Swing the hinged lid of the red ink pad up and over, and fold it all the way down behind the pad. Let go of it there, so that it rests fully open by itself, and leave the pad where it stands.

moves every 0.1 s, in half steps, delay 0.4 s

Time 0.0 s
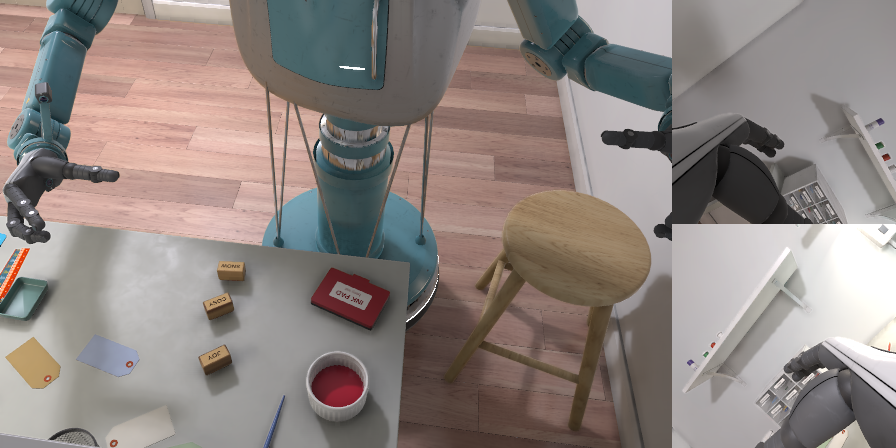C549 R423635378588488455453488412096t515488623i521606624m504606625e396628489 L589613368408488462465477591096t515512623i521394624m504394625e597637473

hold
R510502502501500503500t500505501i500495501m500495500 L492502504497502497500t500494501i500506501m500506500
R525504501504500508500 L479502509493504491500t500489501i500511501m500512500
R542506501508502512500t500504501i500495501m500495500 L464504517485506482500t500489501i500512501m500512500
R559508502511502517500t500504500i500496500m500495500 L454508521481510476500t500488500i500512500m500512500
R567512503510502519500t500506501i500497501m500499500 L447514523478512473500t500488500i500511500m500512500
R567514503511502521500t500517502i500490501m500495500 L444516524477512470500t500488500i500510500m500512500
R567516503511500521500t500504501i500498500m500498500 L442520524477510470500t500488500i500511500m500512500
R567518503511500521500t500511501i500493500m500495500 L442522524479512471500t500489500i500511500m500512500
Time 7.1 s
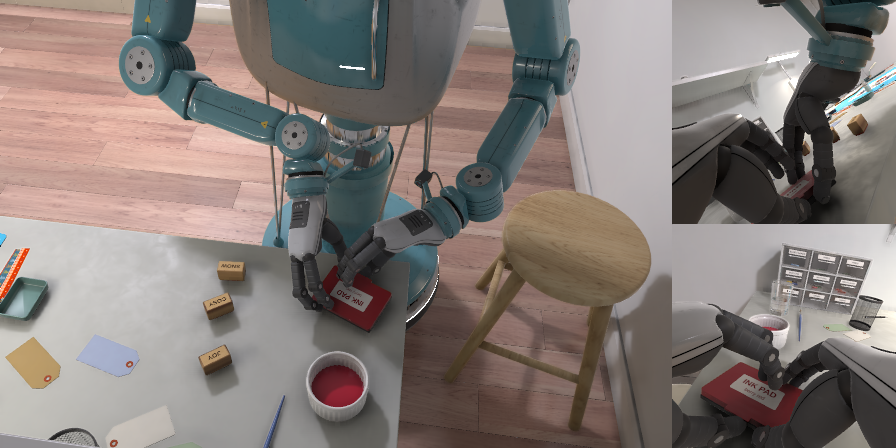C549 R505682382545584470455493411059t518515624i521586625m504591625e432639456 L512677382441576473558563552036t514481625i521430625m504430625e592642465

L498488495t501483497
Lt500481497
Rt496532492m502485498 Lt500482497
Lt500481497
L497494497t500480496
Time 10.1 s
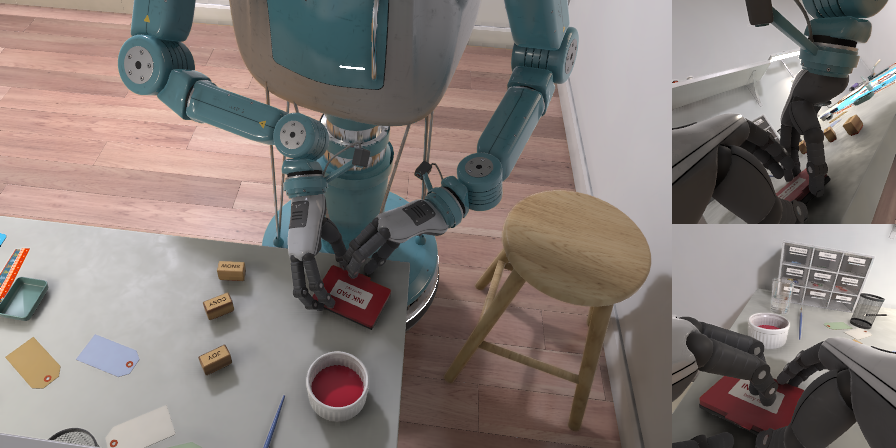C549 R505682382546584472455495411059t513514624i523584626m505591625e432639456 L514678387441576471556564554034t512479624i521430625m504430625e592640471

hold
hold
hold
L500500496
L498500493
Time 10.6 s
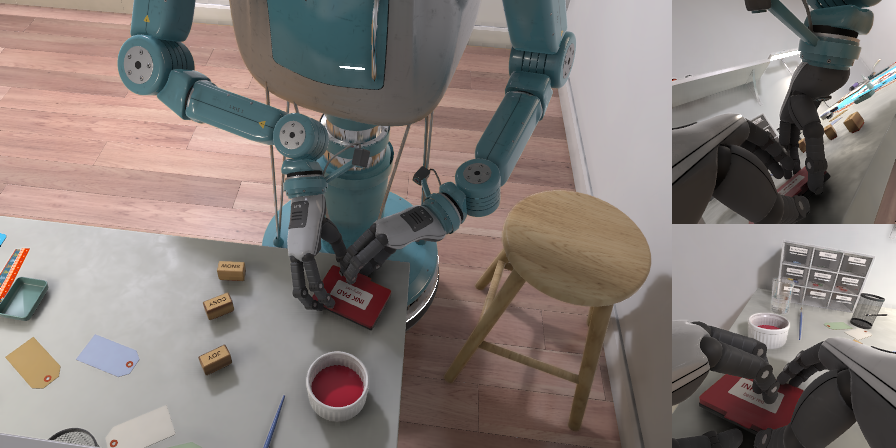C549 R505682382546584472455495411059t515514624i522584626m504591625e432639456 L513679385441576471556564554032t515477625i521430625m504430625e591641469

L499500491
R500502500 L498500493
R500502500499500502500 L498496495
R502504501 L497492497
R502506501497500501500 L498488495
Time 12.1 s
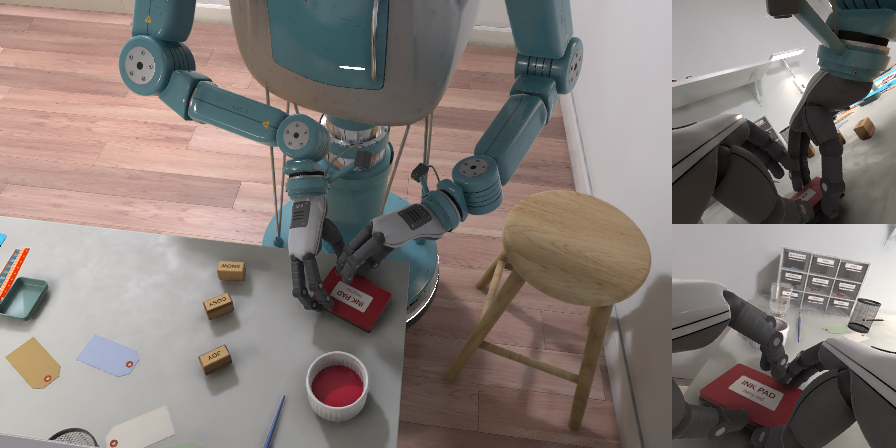C549 R505683381544584468455490411059t518514624i522585626m504591625e432639456 L512674382441576472556563554038t516483625i521430625m504430625e593641465

Rt496533492 Lt500484497
Lt500483497
L498494495t500482497
R504514508501500503500 L498490495t500481497
R504514508499500504500t495532492m502486498 L496488492t500481496
R505516508499498504500 L496488492t500481496
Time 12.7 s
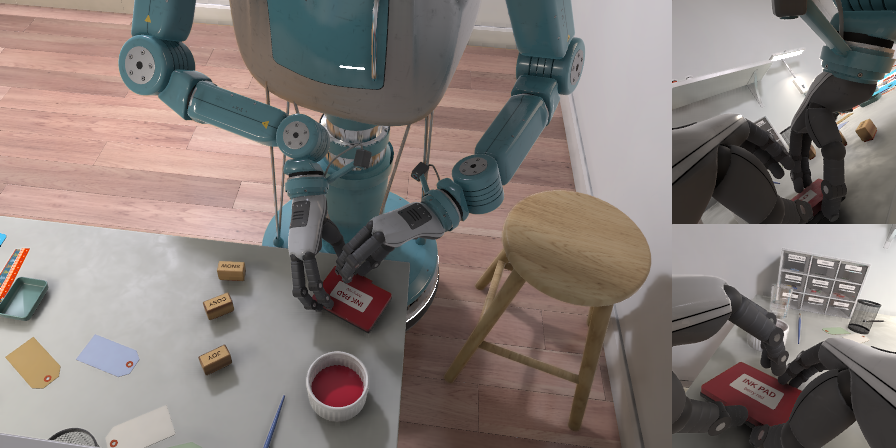C549 R505682381544584468455490411059t519515624i521585626m504591625e432639456 L512674382441576472556563554037t515482625i521430625m504430625e593641465

R505518508 L496488492t500480496
Rt494533491i499471494m501482497 Lt500480495
Rt502532491i499477495m499479498
Lt501488497
Rt503527491i498479495m497481498 Lt501490497
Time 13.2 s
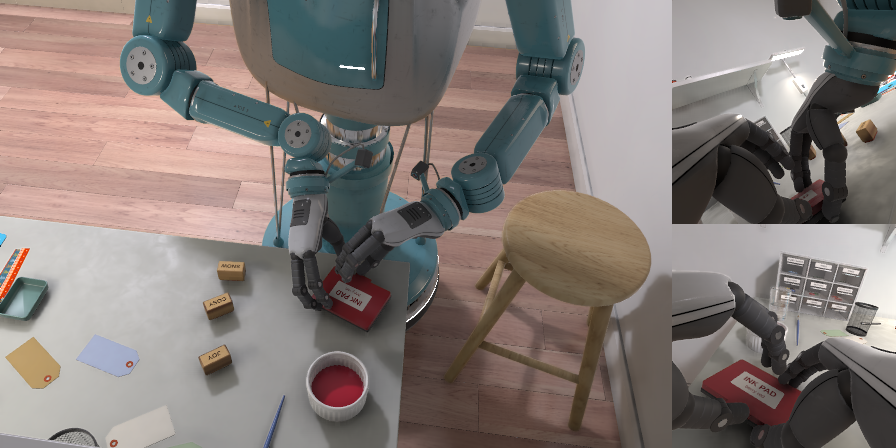C549 R505682381543583466455487412053t517518624i522579625m505593625e433639457 L511673381441576472556563554031t515476624i521430625m504430625e593641465

Rt503526490i498486496m497480498 Lt500507502
Rt503524491i499493498 Lt500513503
Rt503522493i500497500m497481499 L501504498t500513503
Rt502518494i500500501m497482499 L501504496
Rt502515496i500503502m496484500
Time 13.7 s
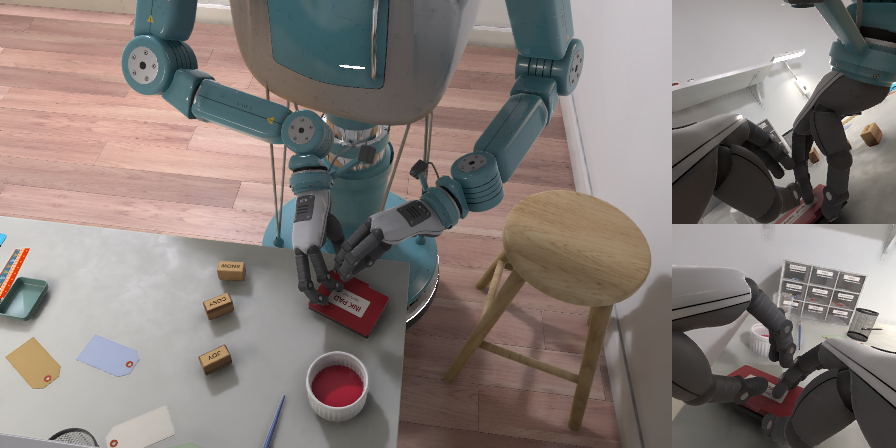C549 R506681382543583464456484412029t515529623i521558621m508588624e433639457 L511672381441575471555564553017t515462621i521430625m504430625e593642464

Rt501510497i500506502m496485500
Rt501506498i500508502m496487500
Rt501503499i500508502m496488500
R495524502t501503500i500506502m497489501 L500502500
R495510502512506496500t500497501i500510502m497494501 L504504501500504500500
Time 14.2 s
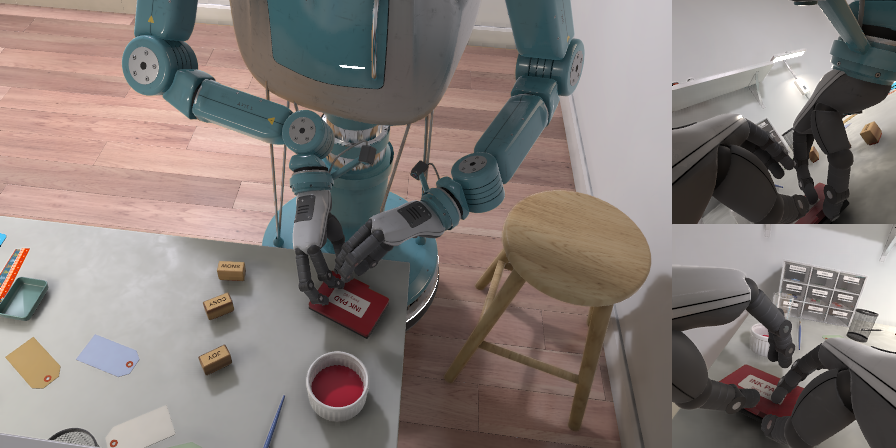C549 R506681382542583464456484412029t515528623i520556622m508588624e433640457 L511672381441576471556564553032t515476624i521430625m504430625e593642464

R495498502515510495500t500483501i501520502m497502501 L509504503500508500500
R497492501515510495500t500475501i501526501m497508501 L512506509
R498488499511508493500t500477500i500520500m498510501 L512508515
R499490497t500487499m498508500 L509512516
R498492495503502499500m499503499 L508518514
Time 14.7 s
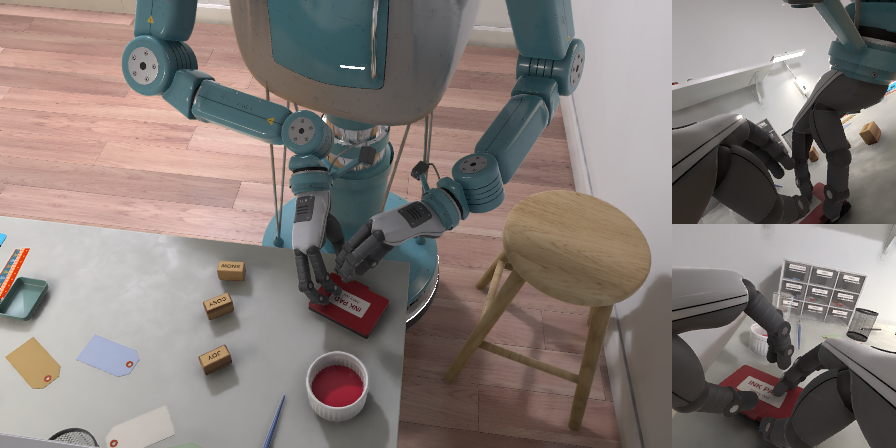C549 R506681382542584465454486412039t515524624i521570625m508586625e433640457 L512673381441576472557564552032t515476624i521430625m504430625e595641463

R496498492m499500500 L505522510
R497500490m500499500 L502520505
R497500490 L502518501
R497500490 L499514497
R497502490 L498510495
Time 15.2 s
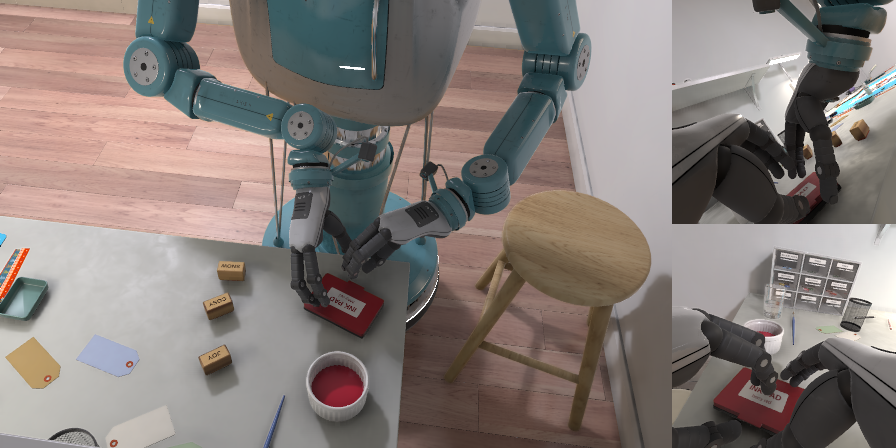C549 R505679382543584468449493414080t515499624i521594626m504596625e434639456 L515676384440576473557564552032t515476624i521430625m504430625e595640467

L496506494
hold
hold
hold
hold
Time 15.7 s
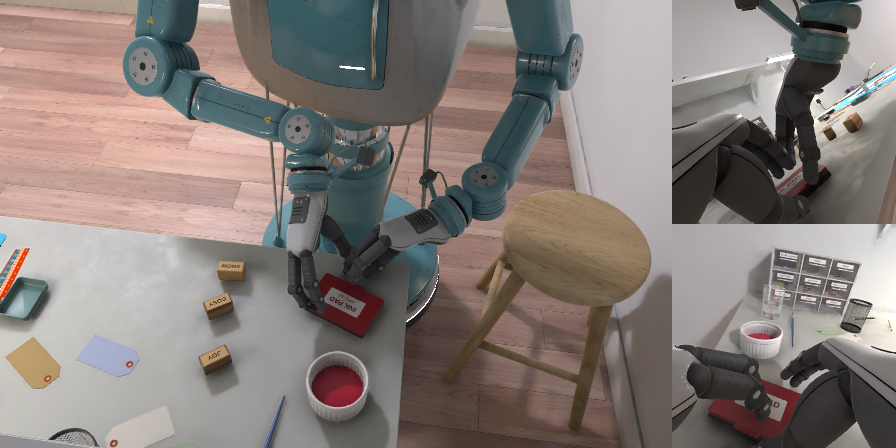C549 R504679379543585468449493414080t515499624i521594626m504595625e434639455 L514679384440576473557564551032t515477624i521430625m504430625e593641466

hold
hold
L499498502
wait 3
R497502497508500507500e502490484 L499502497504504501500
R496502494514500514500t500504500i500499500m500497500 L495502496507506505500
R496500492517500517500t500505501m500499500 L491502495508508507500
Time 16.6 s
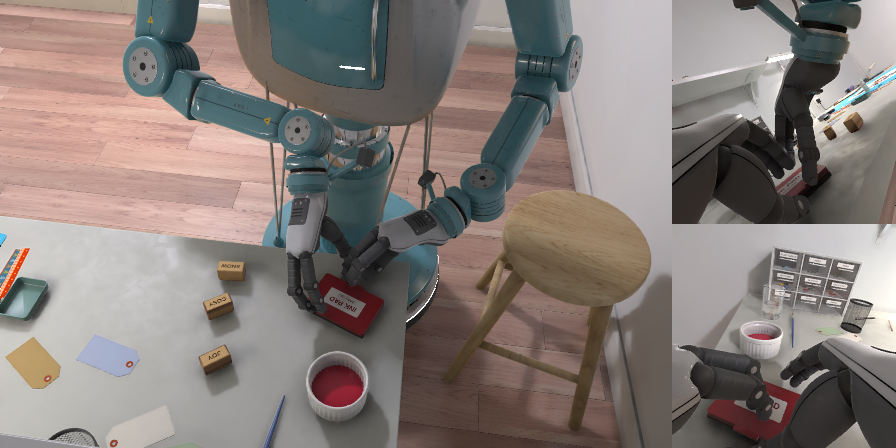C549 R504679379543584468449493414080t515499624i521594626m504595625e434639455 L514679384440576473557564552032t515477624i521430625m504430625e593641466

R495502496517500517500t500516501i500492501m500495500 L491502495509508505500
R496508499511500510500t500501500i500497500m500497500 L492502493
R500514500t500507500i500496500m500497500 L492502493
R499514502t500494499i500502499m499500500 L491500490
R501510503m499500500 L493498489
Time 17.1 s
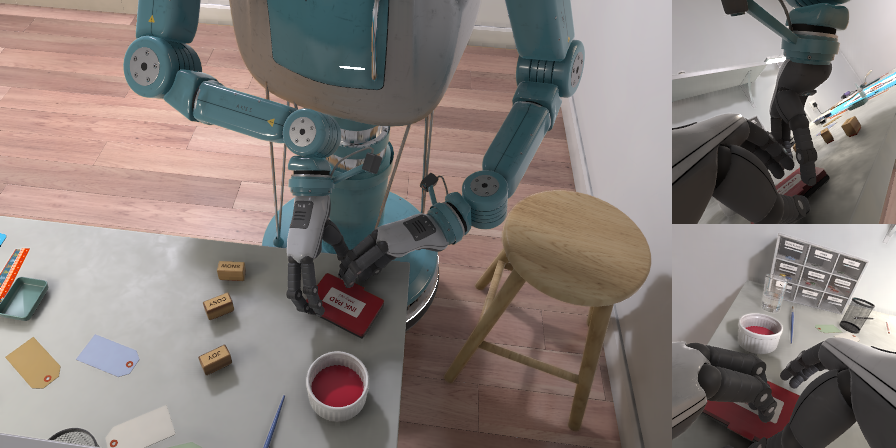C549 R503680378533592478450497414071t515506625i521591626m504593625e437636450 L512680383436575480558563552032t515477624i521430625m504430625e593642462

R501508503m500501500 L495494492
Rm501500500 L496492494499500502500
L497490497
Rt500499500 L499492497
Rm500498500
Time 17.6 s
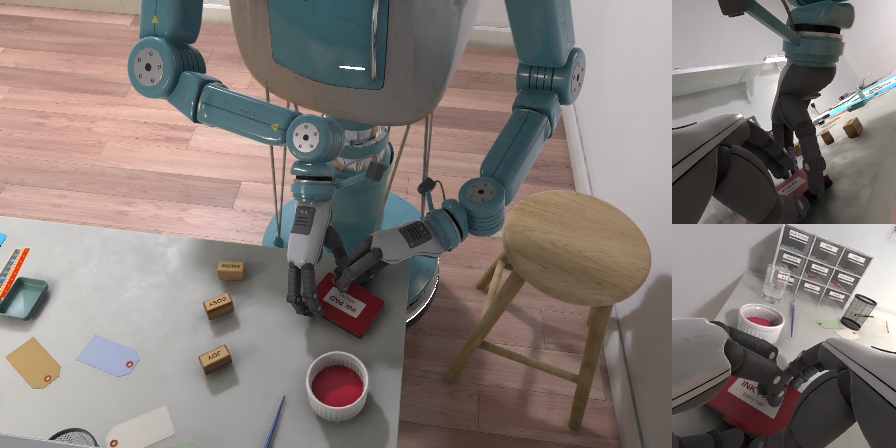C549 R503682379532592479450498413072t515504624i521591625m504591625e438636450 L511679381436575481558562552033t515477625i521430625m504430625e593643459

Lt500497499
Ri500498500
Rm500497500
hold
Rt500506500i500499500m500499500
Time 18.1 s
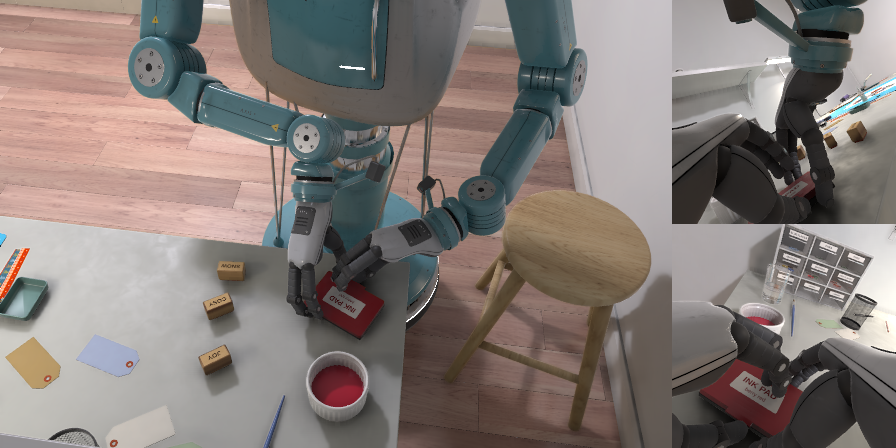C549 R503682379532592479450498414074t515503624i521592625m504592625e438636450 L510678381436574481558563552034t515478625i521430625m504430625e593643459

Rt500512500m500501500 L498498499t499497500
Rt500513500
Rt500502500i500496500m500498500
Rt501509500i500487501m500493500
Rt502522497i500478500m500488499
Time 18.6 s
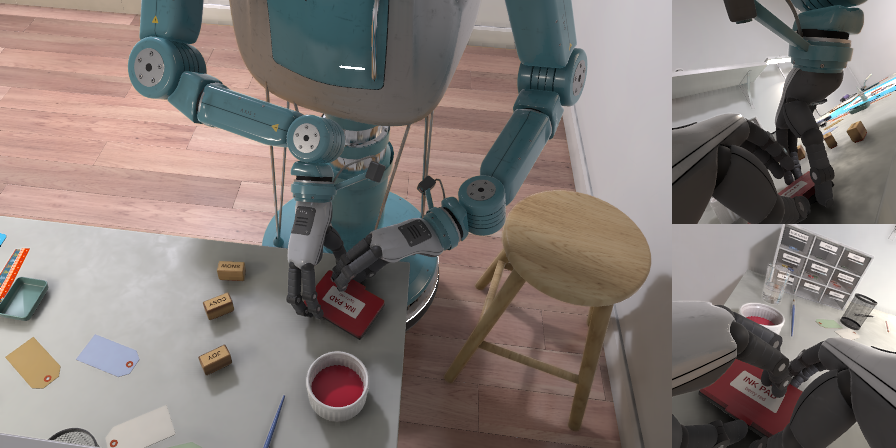C549 R503683379532592479450498414069t515508624i521592625m504592625e438636450 L510678381436574481558563552033t515477624i521430625m504430625e593643459

Rt502532493i499474498m500486498
Ri499479498
Rt502534491i499477497m501482498 Lt500498500
Ri499476497
hold
hold
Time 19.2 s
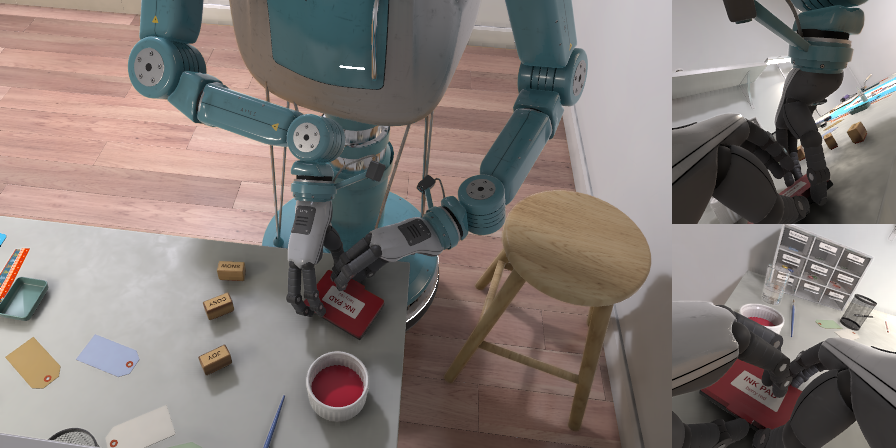C549 R503682379532592479450498414059t515514624i521586626m504591625e438636450 L510677381436574481558563552032t515477624i521430625m504430625e593643459

R501504503502498501500 L505502504500502500500
R504502506502496501500 L513506511500506500500
R507502509502492501500 L515510518500504500500
R510502512502490501500 L513512522500494500500t500501500
R508502512500490500500 L508510520500490500500
R507504509500492500500 L505506510500490500500
R505504504 L503502503500494500500t500501500
hold
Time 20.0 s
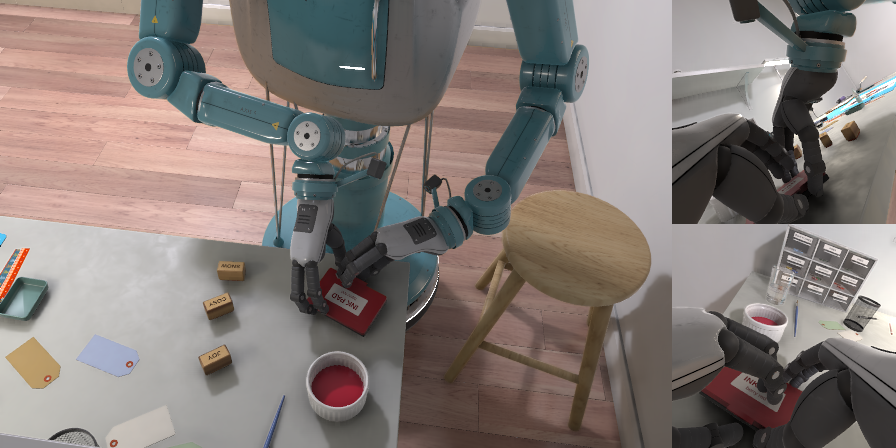C549 R505682380532593481454498411059t515514624i521586626m504591625e437636450 L513679384436574482558563552030t515475624i521430625m504430625e594642463

hold
hold
L496496492500504500500
L495494485500506500500
L495496483
L494498487500502500500
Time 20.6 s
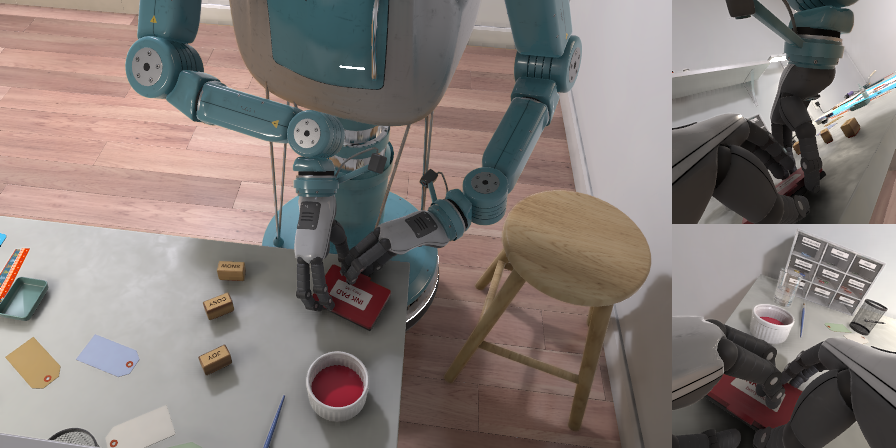C549 R505682382533592481457497410059t515514624i521586626m504591625e437636451 L514680386437574478555563554032t515477624i521430625m504430625e593641466

R502506501500500500500 L493496491
R502508501499500502500e500498496 L495492492
R503508503499498502500 L495488492
R503510503499498502500 L495488492t500495499
L496490494t500493499
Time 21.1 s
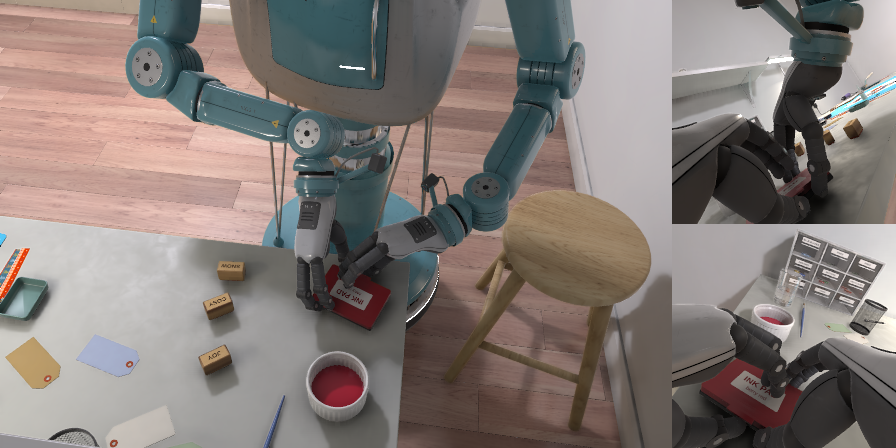C549 R505682382533592481457497410059t515514624i522586626m504591625e437637451 L512679383436574480557563553034t516478625i521430625m504430625e593642462

L498492495t500490499
R503510503502500501500 Lt500488499
Lt500486498
Lt500484498
R501508503 L501498503t500483498
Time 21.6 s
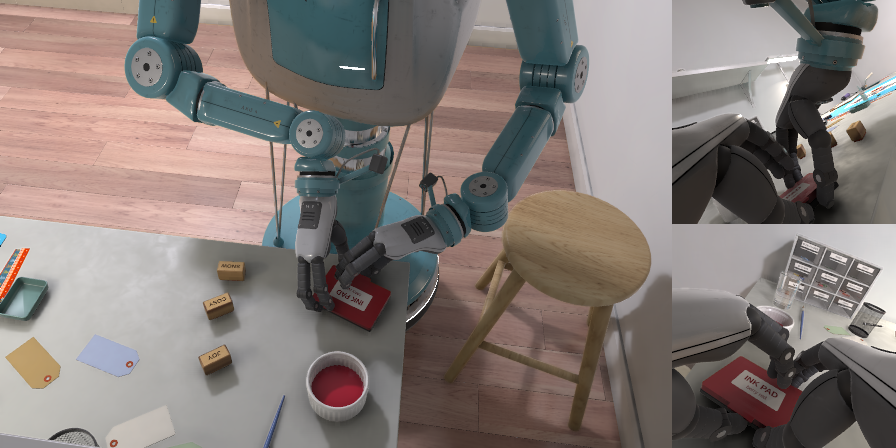C549 R506683382532592479457494410059t516515624i521587626m504592625e437636450 L512677382436575481557563553040t515485625i521430625m504430625e594642460

R501506503504498500500 L507504511t501482497
L508504512t501483497
R502506501 L502500505t502486497
R500506500502500501500 L499494497
Rt500532492 L496492492
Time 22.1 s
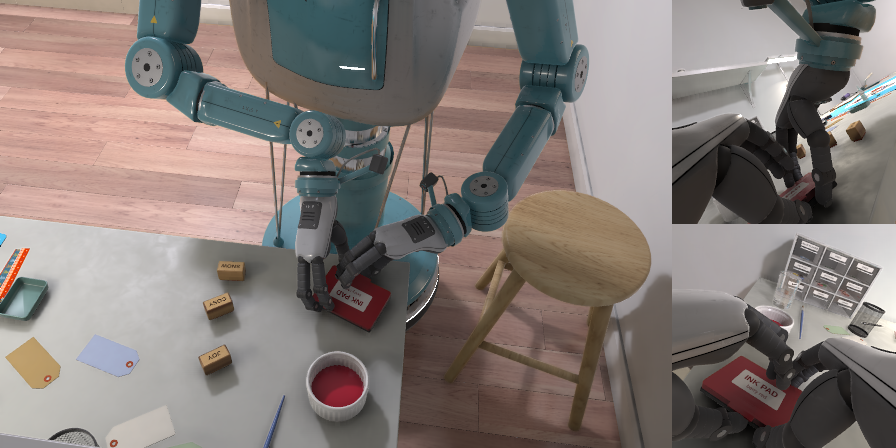C549 R506682382532592480457495410059t516515624i521587626m504592625e437636450 L512678383436575481557563553034t514478625i521430625m504430625e594642462

L495492492t502491498
R501510503 L493490491t502491498e509498482
R502510505499500502500 L493486491t502491498e511498483
R504512506497500501500 L495484490e507498486
R504514506 L495486492e503500491
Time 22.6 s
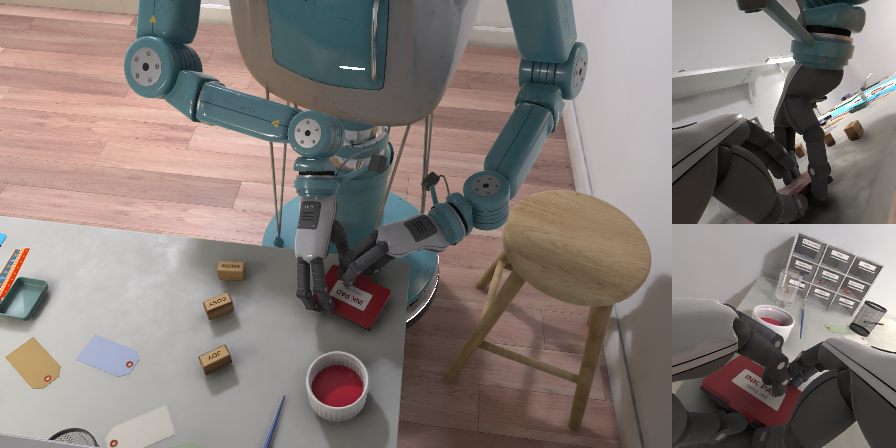C549 R505682381532593481457496410059t516515624i521587626m504592625e437636450 L512678383436574481557563553030t515475624i521430625m504430625e594642462

Le502500494
R504514506501498503500 Lt501485497
Lt501484497
Lt501483496
Rt498532492 Lt502482496
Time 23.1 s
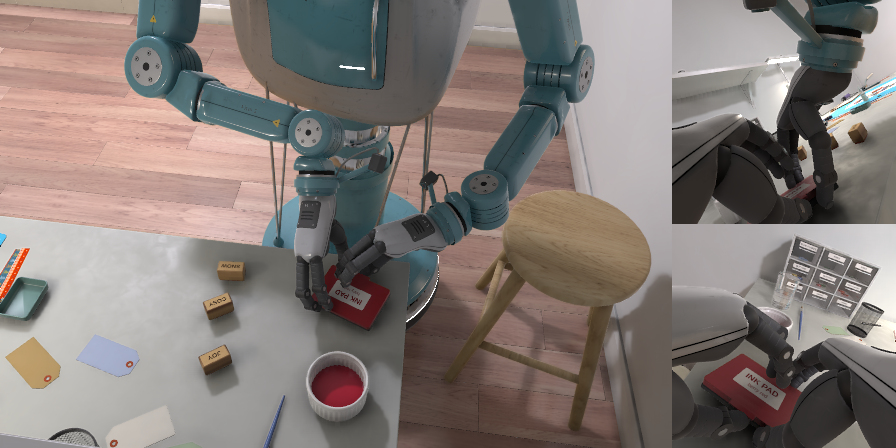C549 R505682381532592478456494410060t517515624i521587626m504592626e437636450 L512676382436575481558563552036t515481625i521430625m504430625e596641459

R504518506 Lt502481496
R504520506499498502500
R504520506499498504500 L498492495t501481496
R504520506499498504500t501532492i499474497m501482498 L498490495t502480496
Lt502479495
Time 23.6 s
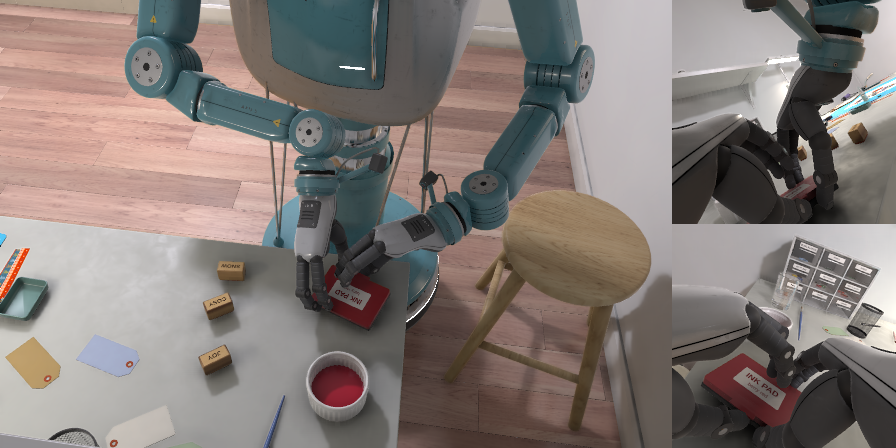C549 R505682381532592478456494410060t517515624i521587626m504592626e437636450 L512676382436575481557563552036t515480625i521430625m504430625e596641459

Lt502478495
hold
Lt503477495
Lt503476494
R504518506 L500494500
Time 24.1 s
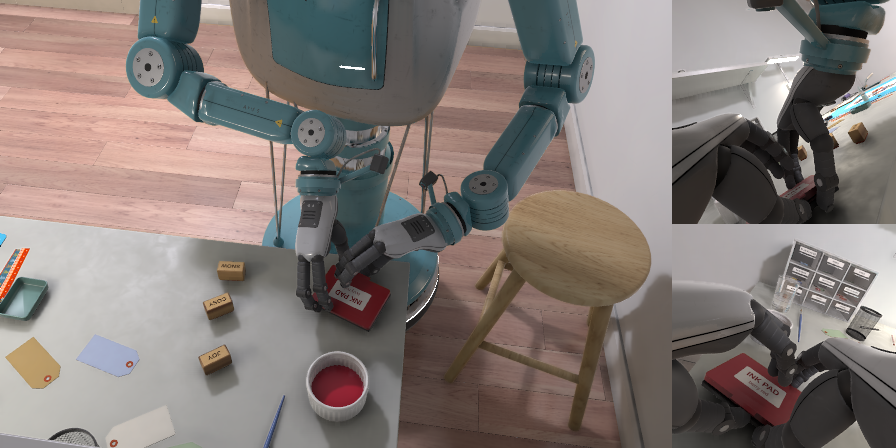C549 R505682381531592476457491410060t518515624i521588626m504592626e437637451 L512676381436575481558563553036t514480625i521430625m504430625e596642459

R504514506506498500500 L502498505t504476494
R502512505509498499500 L505500508
R503512503507500498500 L505500510
R503512503505500498500 L504498508
L500494504
L498488499t505487496
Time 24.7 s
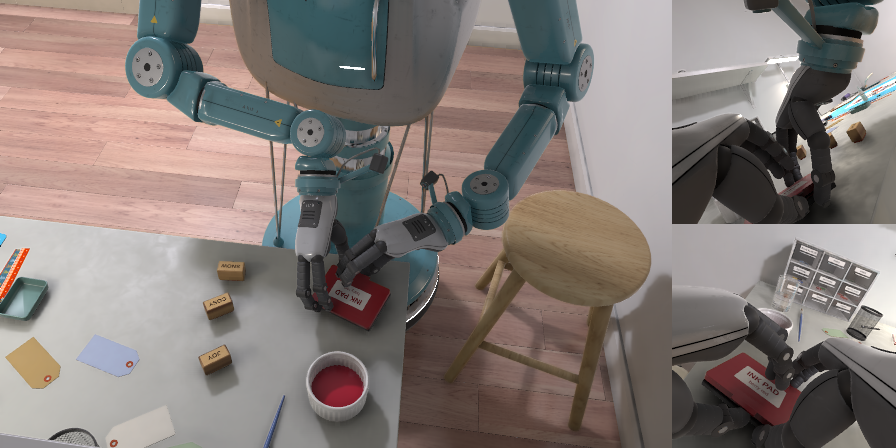C549 R505682381532592478457493410060t518515624i521587626m504592626e437636450 L512677383436575480557563553029t514474624i521430625m504430625e596641461

L497484497t505488496
R501514503 L497482497t506489497
L496484494t506489497
L496486494t506490497
L497488497
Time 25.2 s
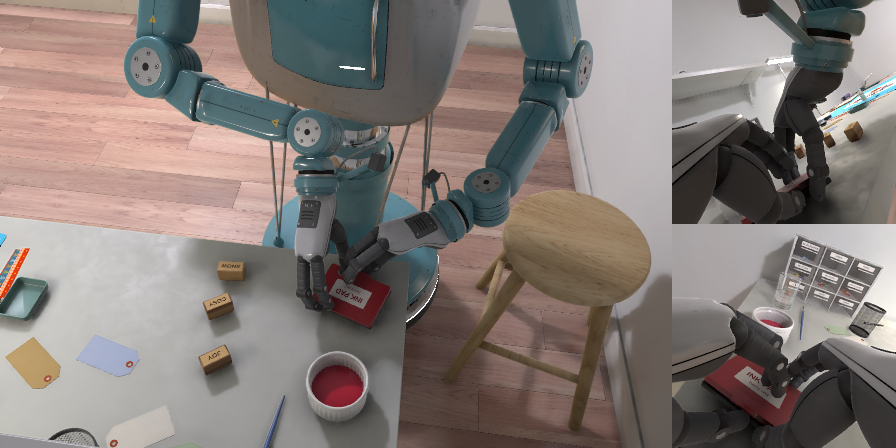C549 R506681381533592480457495410060t517515624i521587626m504592626e436636450 L513677383436575480557563553027t514471624i521430625m504430625e596641462

Lt505488497
Lt505488497
hold
Rt501530493i500476497m500483498 Lt504492497i500498500m500498500
Rt501527494i500480497m500484498 L498506499503500497500t502502499i500494500m500494500
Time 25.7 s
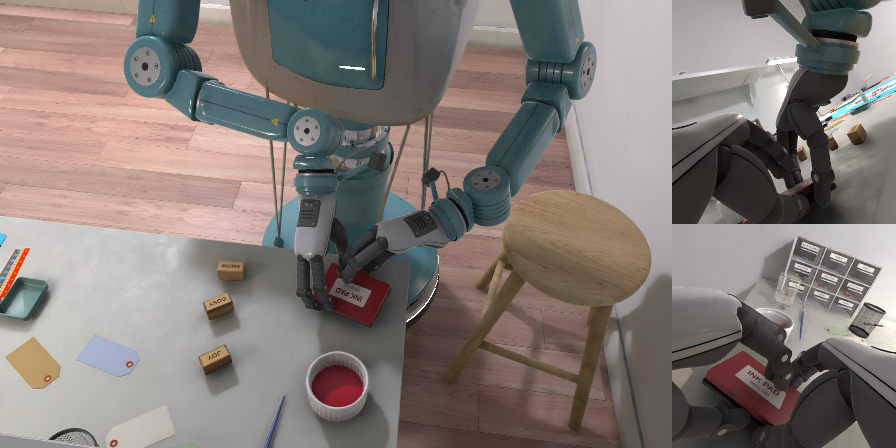C549 R506681381533592480457495410060t517515624i521587626m504592626e436636450 L512675383436575480557563552031t515476624i521430625m504430625e597641460

R502508501504500500500t501524495i500482498m500486498 L494514498508502495500t501506500i500494500
Rt501522496i499483498 L495516496514504490500t500507501
R502506501t501521497i499485499m501488499 L495514496520504486500t500506501
Rt501520497 L497508497521502484500t499504501
Rt501519497i499487499 L499504497517502487500t499503500
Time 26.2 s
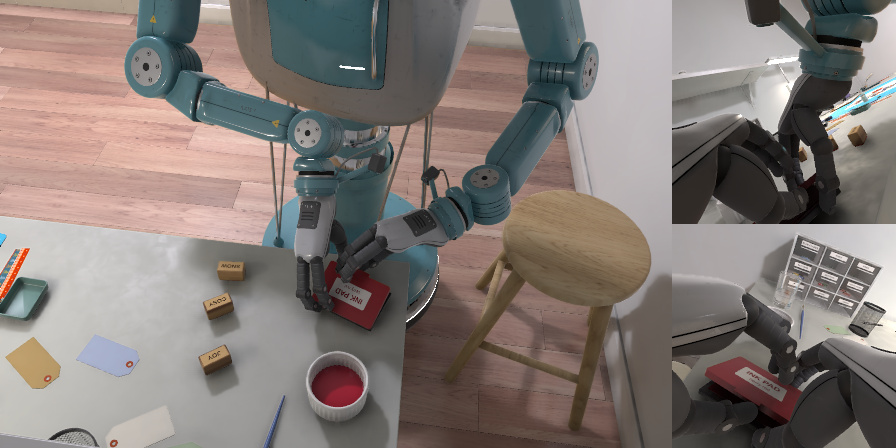C549 R505682381533592480457495410061t516513624i521586625m503592626e437636450 L512676383437576483559561554034t518474623i521425625m504425625e598641459

R501506503m500490499 L499498497512502492500t498502500
Rt501519497 L499494497t498502500
L499490497t498501501
Rt501518498i500488500 L498490495
hold
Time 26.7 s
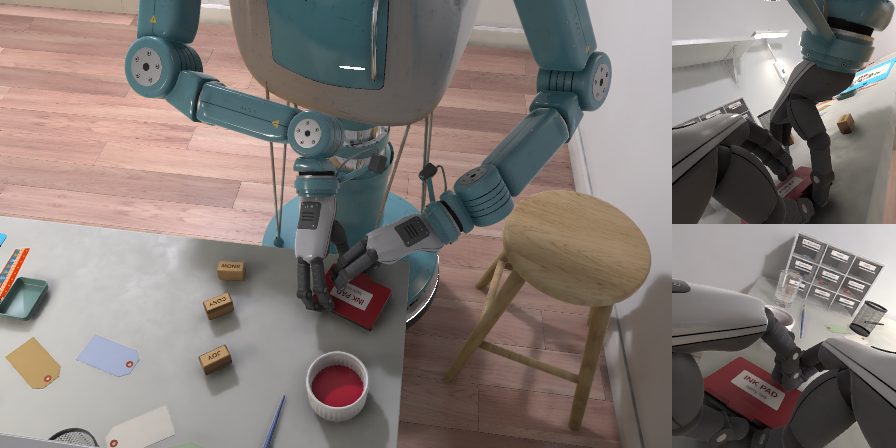C549 R506682382533592480457496410061t516513624i521586625m504591625e437636450 L511678382446584496566545560043t517481624i521424625m504424625e599640452

L499496497
Lt499497500
hold
Lt499496499
hold
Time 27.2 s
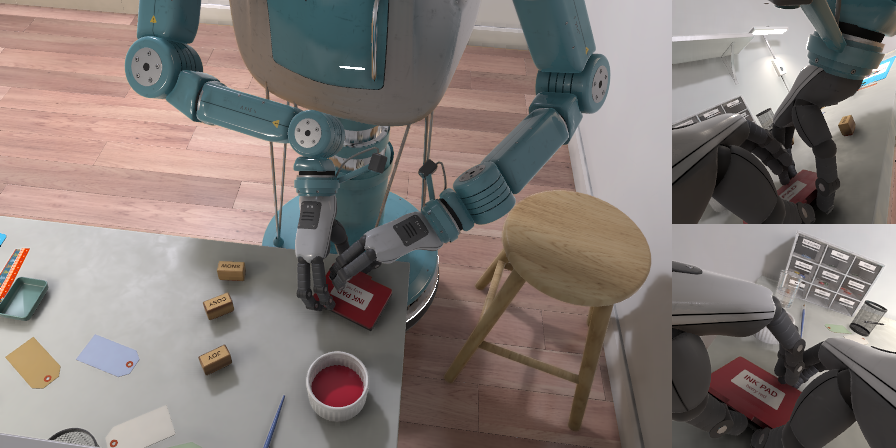C549 R506682382533592480457496410061t517513624i521586625m504591625e437636450 L511676382446584497566545560047t516485625i521424625m504424625e599641451

R500508500 L501496496t499495499
R500508500499500502500 L500492494
R501510503 L497488490
L496488492
L496490494t498496500
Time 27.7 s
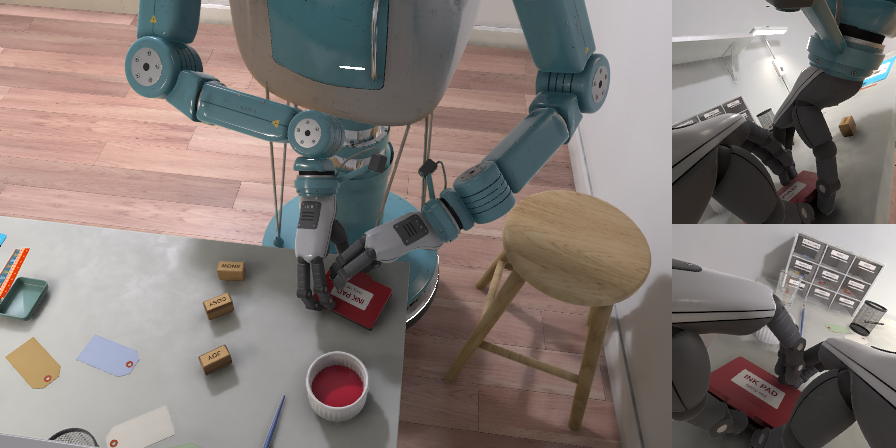C549 R506682382533592480457496410061t517513624i521586625m504591625e437636450 L511676382446584497566545560045t515484624i521424625m504424625e599641451

L498494495t498495500
hold
hold
Lt498495499
hold
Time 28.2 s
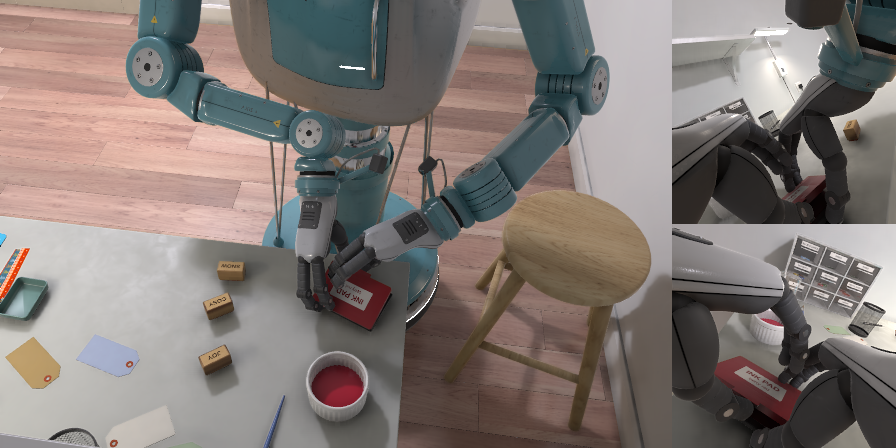C549 R506682382532592479457494410062t518512625i522586625m504592625e437637451 L511673380446584497566545560045t515484625i521424625m504424625e599641450

Rt500514499i499490500m501492500 Lt498495499
R499506502504496500500t500505500i500497500m500497500 L499500502500498500500
R497504501504492500500t500499500i500501500m500501500 L500502504500494500500
R497504501505490498500t500499500i500501500 L500502506500494500500
R497504501504492500500t499498500i500502500m500501500 L500502506500494500500
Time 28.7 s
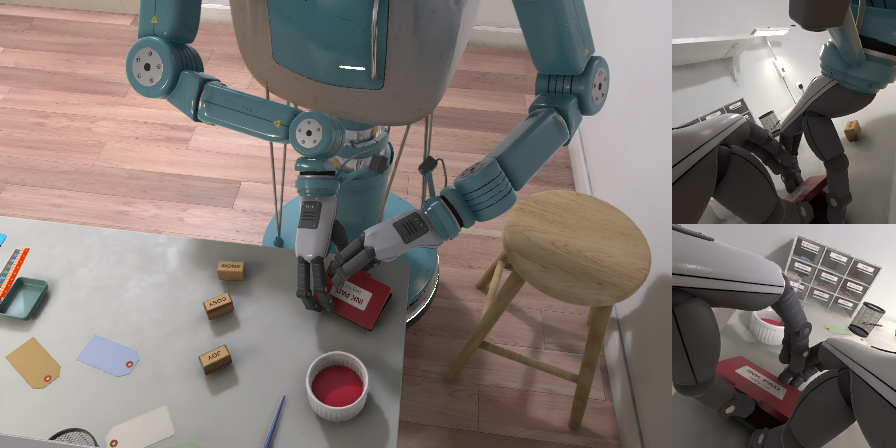C549 R506682382532592479457494410062t518512625i522586625m504592625e437637451 L511673380446584497566545560044t515483624i521424625m504424625e599641450

R497502501504496500500t499498500i500502500m500502500 Lt500499500
Rt499493500i500505500m500505500
R498500499t498487500i499510500m500511500 L500500500t501502500
R498498499500502500500i499512500m500508500 Lt501503501
R500490500496512499500i499509499m500502499
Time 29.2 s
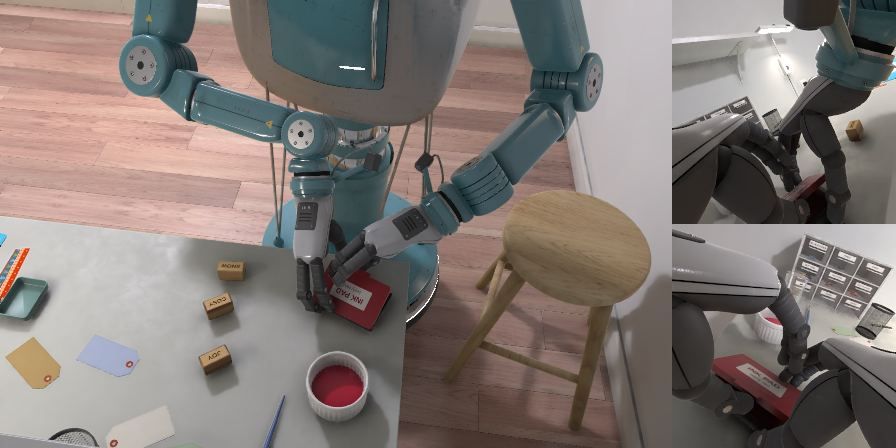C549 R505682382534593483462497407068t518510625i522590625m504595626e434636450 L511673381446584494563545563041t514479624i521424625m504424625e597642454

R503484503492522499500i500499500m501497500e519508505
R500484506488524498500t499499500i500495501m501496500e516508508
R493486508486520497500i500496500m500495500
R488486508484516498500i500498500
R488488508484516498500
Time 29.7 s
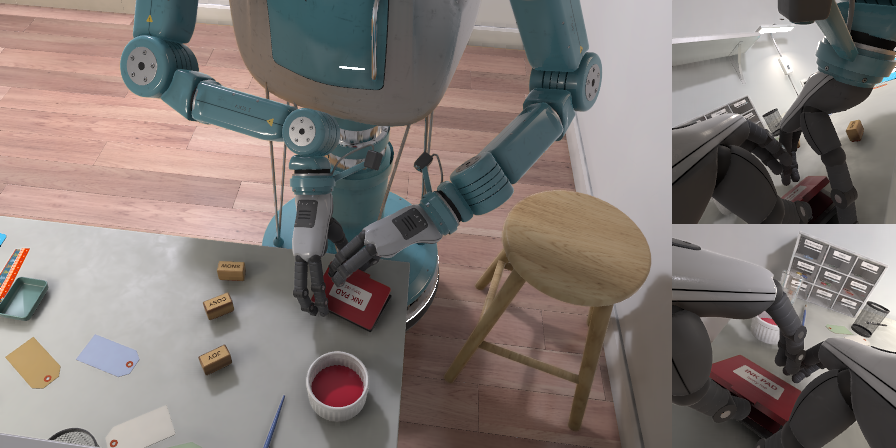C549 R505680382533592478455495411090t516497625i521601625m504602625e436637451 L511673381446584494563545563044t514482625i521424625m504424625e597642454

R489492507484516498500
R485496505484516498500
R486496503484516498500
R486496503484514498500
R487500500485514499500
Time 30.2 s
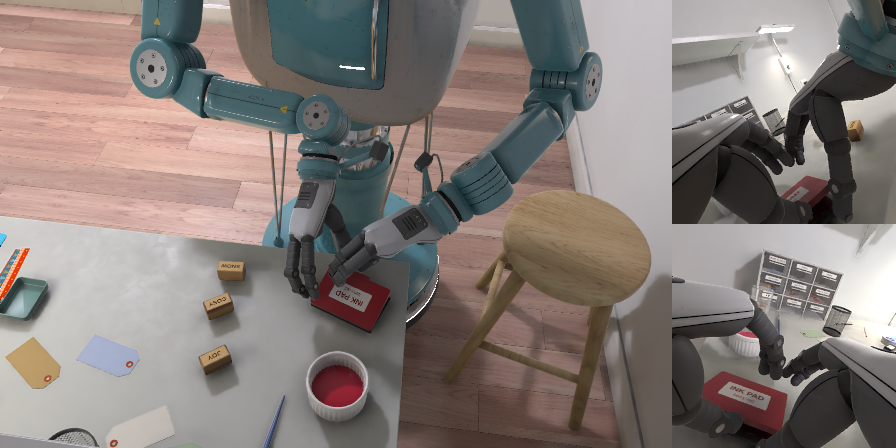C549 R502677384530587461441485421086t515496625i521597625m504597625e437640455 L511673381446584494563545563044t514482625i521424625m504424625e597641454

R485502494487512500500
R491502495492508499500
hold
hold
hold
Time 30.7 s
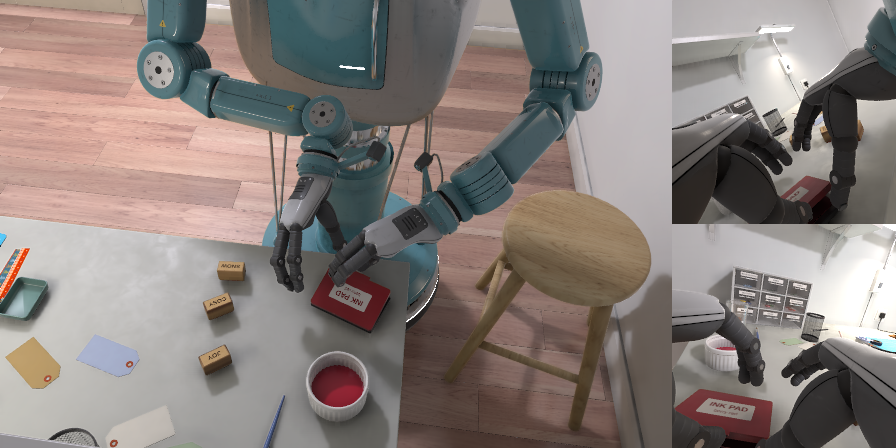C549 R498676383525580446431475432086t515496625i521597625m504597625e439642459 L511673381446584494563545563044t514482625i521424625m504424625e597641454

R500504496500502500500 L506504507500502500500
R500508494500504500500 L510508512500504500500
R500510494500504500500 L508514512500504500500
R498510495 L504518506
R496508494 L500518500
R496508494 L498514495
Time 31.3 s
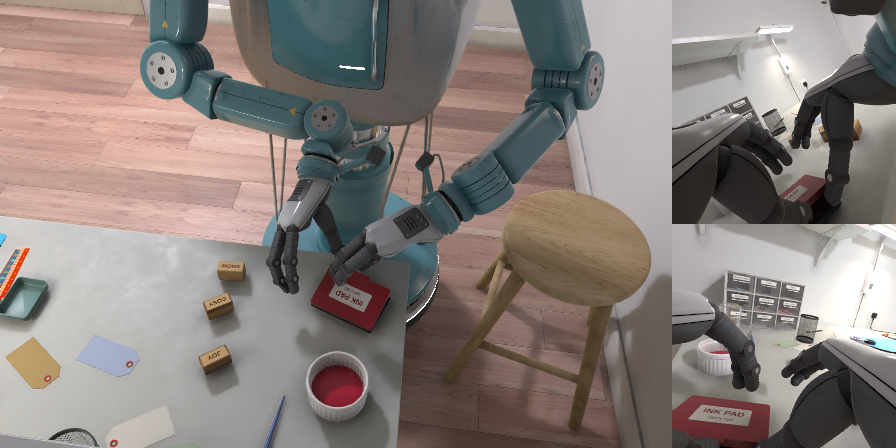C549 R498677382524579444429474434086t515496625i521597625m504597625e440642459 L512674383446584495564545562044t514482625i521424625m504424625e599640454

R498512495e498498493 L495508490
R499514497 L493504489
hold
R499506502
Rt499500499
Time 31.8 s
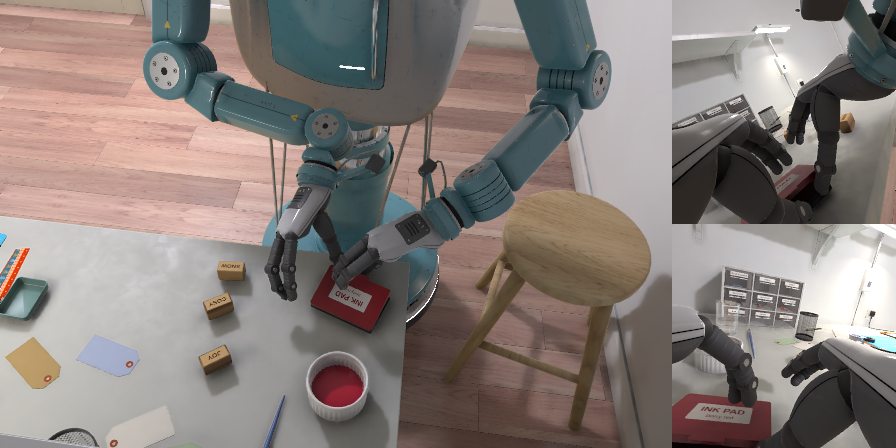C549 R497680381523579443429474435086t515496625i521597625m504597625e440642459 L512678382446584495565545562044t514482625i521424625m504424625e599640452

hold
Rt498500499
R500504500t497500500 L500500496
R500506500 L496500488500498500500
R500508500 L495496485
Rt496500500 L494490487
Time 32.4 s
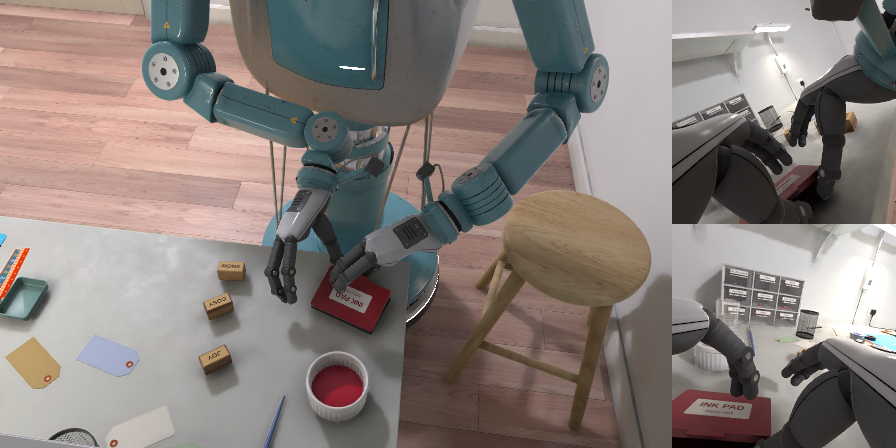C549 R497680381524579444429475435086t517497624i521597625m504597625e440642459 L511678382446584495565545562044t514482625i521424625m504424625e599641452

L496482488
Rt496499500 L494474487
L493476489t501500499
Rt495499500
hold
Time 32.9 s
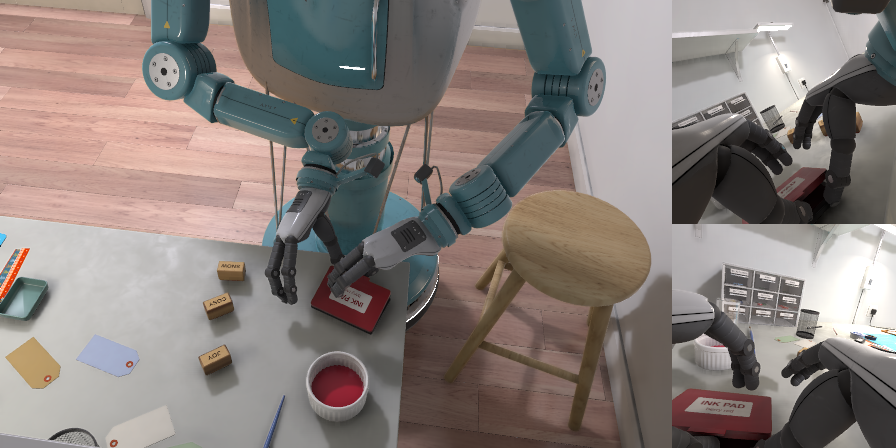C549 R497681381524579444429475435085t517497624i521597625m504597625e440642459 L510676379446584495564545562044t515483625i521424625m504424625e597642450

Rt495499499
hold
R498508499t495498499 L501500498t500498500i500503500m500502500
L501496498t500492500i500505500m500508500
Rt494499499 L500490494499498502500t500490500i500505500m500504500
L496480488t500497500i500505500m500505500
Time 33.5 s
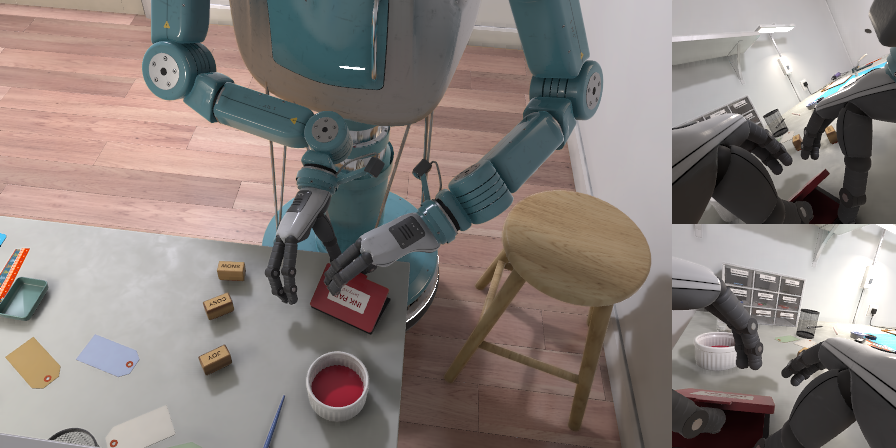C549 R497681381524579444429475435086t516497624i521597625m504597625e440642459 L509673377446584495564545562044t515483624i521424625m504424625e596642449

L491474478499500502500t500498500i500505500m500504500
Rt494499500 L485476467497500501500t500501500i500501500m500499500
L480484456497500503500t500495499i500503499m500500499
L476494451t501488498i500507498m500503499e470510459
L474506448497500503500t501483496i500511497m500506499e467510458
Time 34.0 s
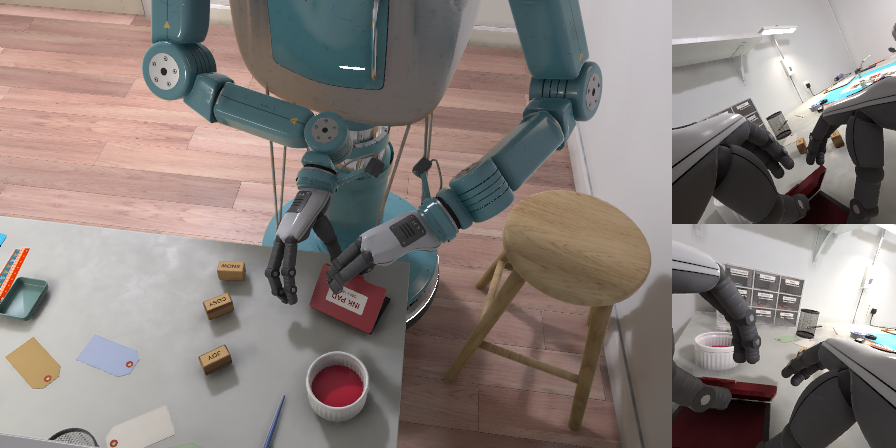C549 R497681381524579444428475435086t516496624i521597625m504597625e440642459 L508669375445584494563546562030t515476624i521431626m504431625e596643447

L476518451497500503500t501486496m500505499e470508461
L480528456497500503500t500490497i500506498m500505499
L486538467497500503500t499512504i500492503m500498502
L490546481497500503500m500497502
Rt494499499 L496542492
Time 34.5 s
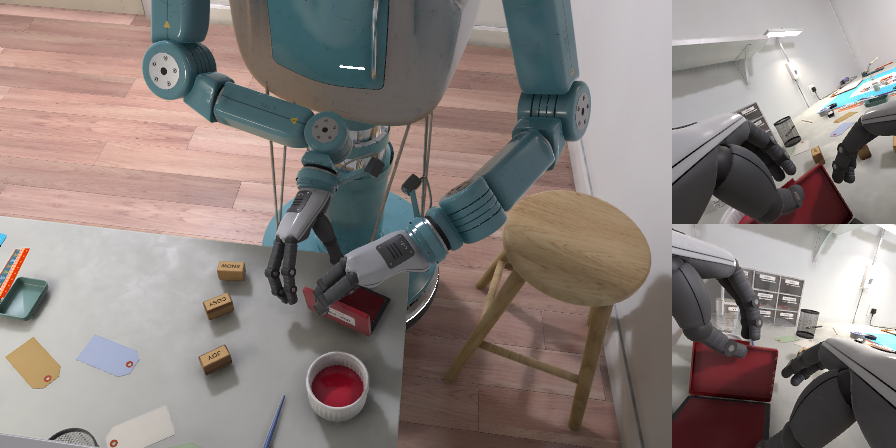C549 R497680381524579444428475435086t515496625i521597625m504597625e440642459 L502669362443582492562549561007t517461621i521441623m504435624e588645436

L500534500497500501500
L501524503t499503500
L503516503
hold
L502504501
